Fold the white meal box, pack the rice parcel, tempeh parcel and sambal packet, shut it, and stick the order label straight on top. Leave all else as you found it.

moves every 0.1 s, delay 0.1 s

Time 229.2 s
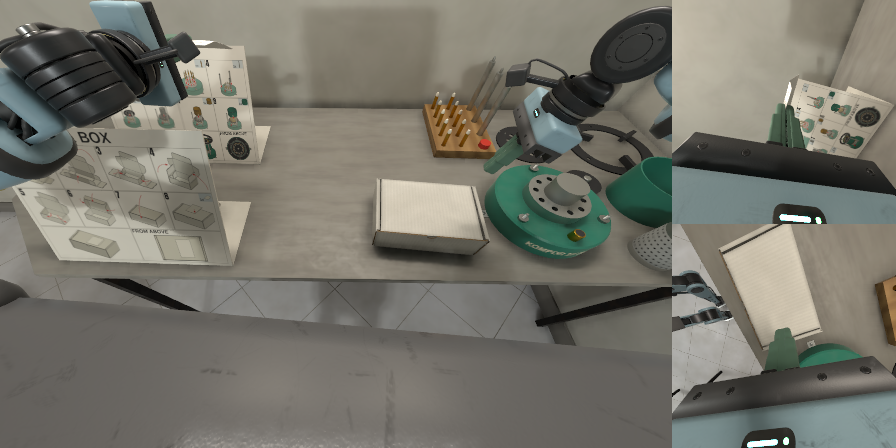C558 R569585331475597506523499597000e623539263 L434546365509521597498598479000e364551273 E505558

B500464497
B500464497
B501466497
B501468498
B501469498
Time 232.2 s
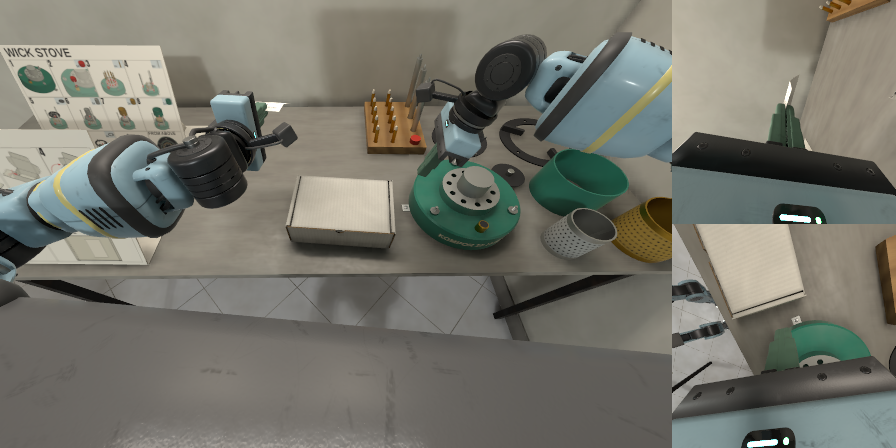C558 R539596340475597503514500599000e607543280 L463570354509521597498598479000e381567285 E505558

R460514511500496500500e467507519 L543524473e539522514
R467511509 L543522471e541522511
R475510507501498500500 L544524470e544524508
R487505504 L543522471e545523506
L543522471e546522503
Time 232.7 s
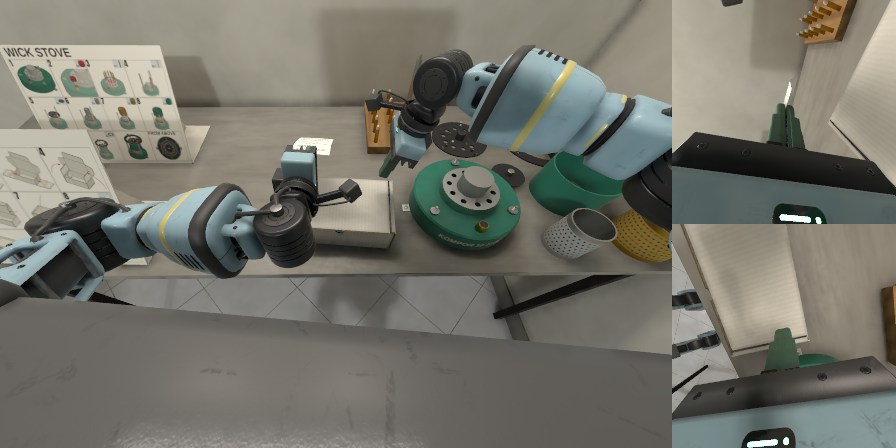C558 R520603344474597502509500600000e590546289 L488584337509521597499598479000e407582292 E505558

L542524472
L538525474501500501500
L524529483
L510528493
L502518499
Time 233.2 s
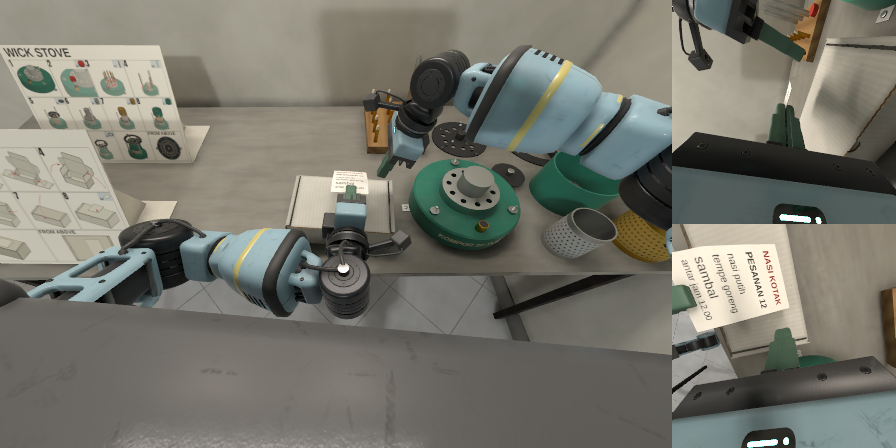C558 R520602344474597502509500600000e590546289 L504598327508520598498598480000e424593289 E505558

L500506500
hold
hold
L501506499499499500500e503500500
L503513498499498499500e507504498
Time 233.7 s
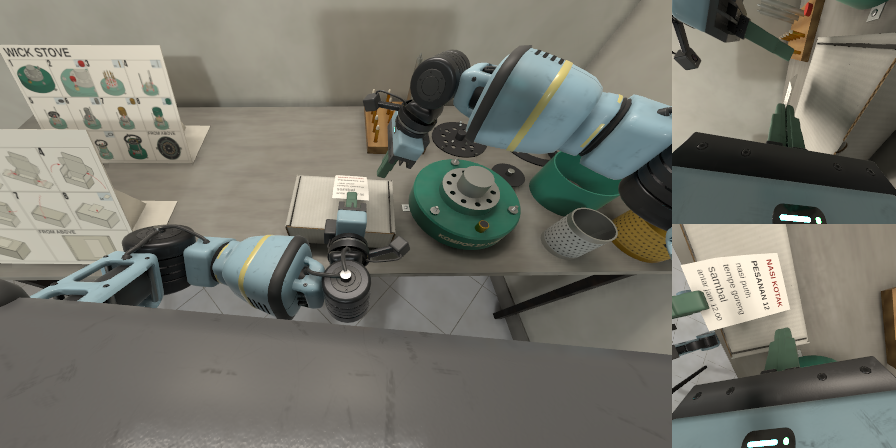C558 R520602344474597502509500600000e590546289 L504600326508521597498598479000e424593289 E505558

L503515498500498500500
L501514499
L500511499
R498501500 L500511499
R486505500 L500511499
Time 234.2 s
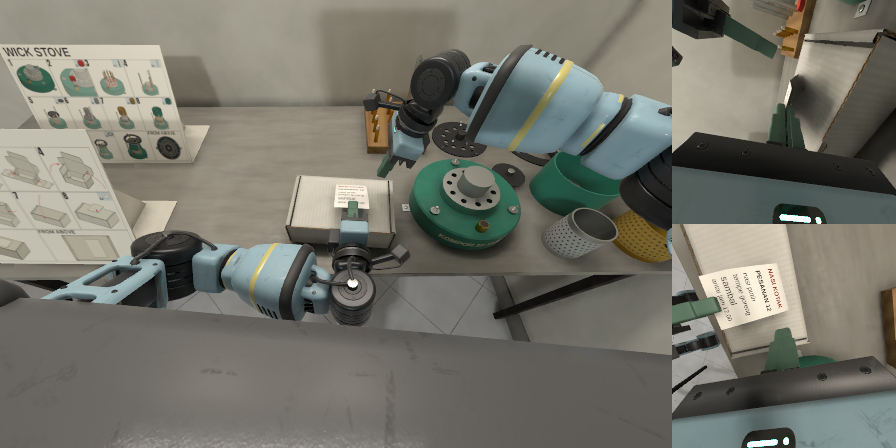C558 R520602344474597502509500600000e590546289 L505606326506521598498598479000e426596287 E505558

R473511500 L500512498
R466516500 L499511498
R467518500500499500500 L499510498
R477520501e479508505 L500508498
R488522501 L500506498
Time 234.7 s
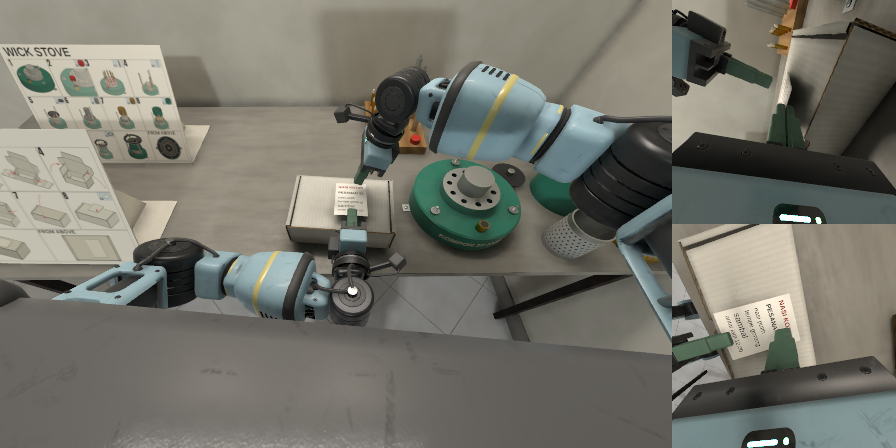C558 R505611344474597502508500600000e578551293 L505612325506521598498598479000e425598285 E505558

R497517501
R499513499 L500501500500500500512
R500506500
hold
hold
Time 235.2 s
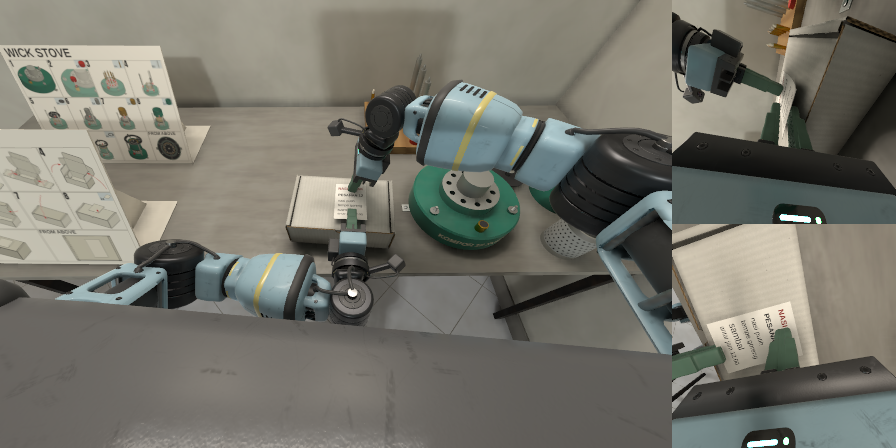C558 R504616345474597502508500600000e576553293 L505613325506521598499598479012e425599285 E505558

L500500498
L500499491
L499498482500500500518
L499496478
R500502500 L499496476e500513487
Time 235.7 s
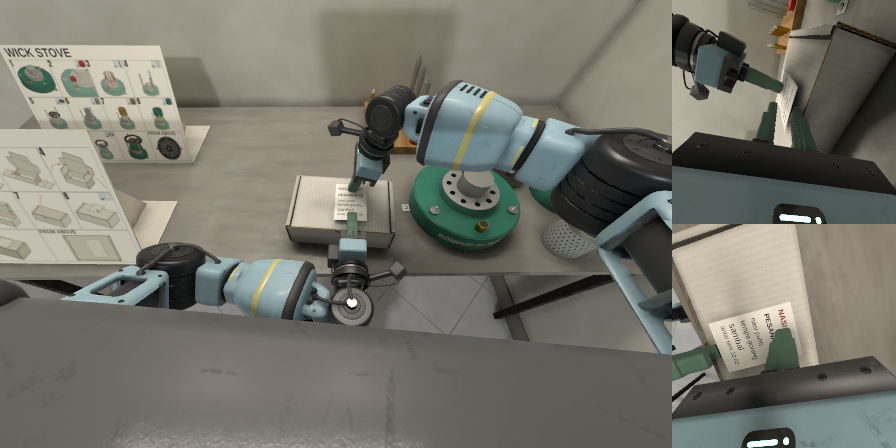C558 R504616345474597502508500600000e576553293 L504612320506520598499598480026e425600284 E505558

R500498497 L499495470499501500500e499522477
R499493493 L498491466499502500500e499524473
R498493482 L498489469e500520475
R498498473 L498490476e502516479
R499506478 L499494487e501509487
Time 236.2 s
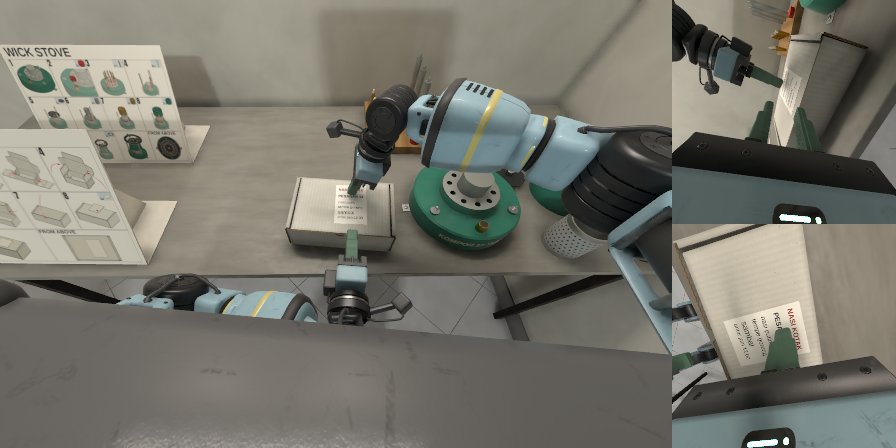C558 R504614338474597503508499600000e581552292 L503607304508521597499598479030e426610271 E505558

R500509489499500500500 L500498496500500500500
R500507497
R500504499 L500501501
R500499497
R499495492
